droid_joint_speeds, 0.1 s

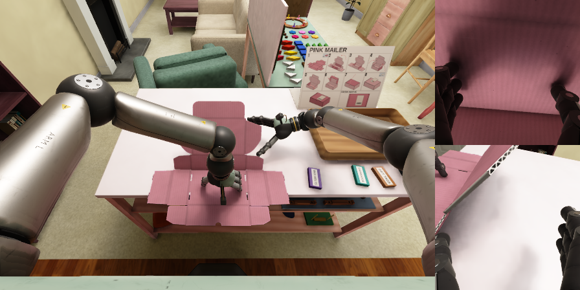R joints 72 34 -109 47 -17 65 123, 658 -162 875, 0 90 -43, 97 10 22, 126, tips 0 -84 141, 23 74 147, 0 74 147, -23 74 147. L joints 88 7 -115 101 -64 -20 93, 461 -16 822, 22 -3 -98, 1 100 -3, 117, tips 0 67 146, 23 -68 147, 0 -67 147, -23 -68 147. Torso joints 763. Base. Head 0 52. Camera 131 -1 1483, 62 0 -79, 0 -100 0

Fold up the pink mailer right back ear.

[-0.05, -0.15, -0.11, -0.53, 0.08, 0.39, 0.00, 0.00, 0.000, 0.000, 0.000, 0.000, 0.000, 0.000, 0.000, 0.000, 0.000, 0.000, 0.000, 0.000, 0.26, 0.14, 0.02, 0.25, -0.04, 0.15, 0.10, 0.11, 0.000, 0.000, 0.000, 0.000, 0.000, 0.000, 0.000, 0.000, 0.000, 0.000, 0.000, 0.000, 0.002, 0.000, 0.000, 0.00, 0.00, 0.00]
